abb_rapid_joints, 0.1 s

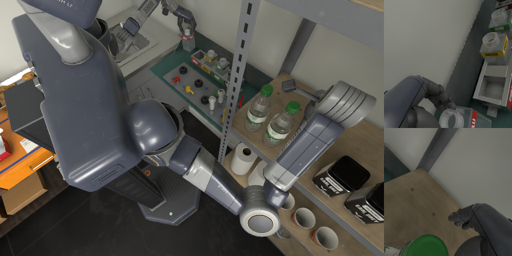R joints 63 69 -42 94 70 -99 -7, 493 -355 1230, 0 0 -100, 94 34 0, 96, tips 15 -12 123, 21 106 124, 4 106 125, -13 107 122, -28 104 102. L joints 58 62 -47 55 72 -79 -54, 576 444 1059, 3 -1 -100, -82 56 -3, 28, tips 15 -23 124, 24 -66 125, 6 -68 125, -10 -41 57, -21 -41 52. Torso joints 716. Base. Camera 59 -432 1744, 23 43 -87, 82 -57 -7
T_ROB_R: MoveAbsJ [63.1,69.4,-41.9,93.9,69.7,-99.4,-6.5], vmax, fine, tool0;
T_ROB_R: g_MoveTo 96.0;
T_ROB_R: Set_thumb [14.9,-12.0,123.1];
T_ROB_R: Set_index [21.1,105.6,124.2];
T_ROB_R: Set_middle [3.9,106.3,125.3];
T_ROB_R: Set_ring [-12.6,106.7,121.6];
T_ROB_R: Set_little [-28.1,104.4,102.2];
T_ROB_L: MoveAbsJ [57.6,61.7,-46.5,54.8,72.1,-79.3,-54.0], vmax, fine, tool0;
T_ROB_L: g_MoveTo 28.5;
T_ROB_L: Set_thumb [15.3,-23.1,124.2];
T_ROB_L: Set_index [23.6,-65.8,125.1];
T_ROB_L: Set_middle [6.3,-67.5,125.2];
T_ROB_L: Set_ring [-10.0,-41.5,56.9];
T_ROB_L: Set_little [-21.4,-41.0,51.7];
Set_torso [716.4];
Set_base [0.0,0.0,0.0];

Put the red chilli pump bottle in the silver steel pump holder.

T_ROB_L: MoveAbsJ [57.3,60.3,-45.4,62.1,73.4,-81.6,-51.7], vmax, fine, tool0;
T_ROB_L: g_MoveTo 13.8;
T_ROB_L: Set_thumb [16.2,-42.2,119.7];
T_ROB_L: Set_index [22.5,-57.3,123.1];
T_ROB_L: Set_middle [5.9,-58.0,122.2];
T_ROB_L: Set_ring [-10.2,-41.7,56.6];
T_ROB_L: Set_little [-21.1,-41.4,51.3];
Set_base [0.1,-0.1,0.0];
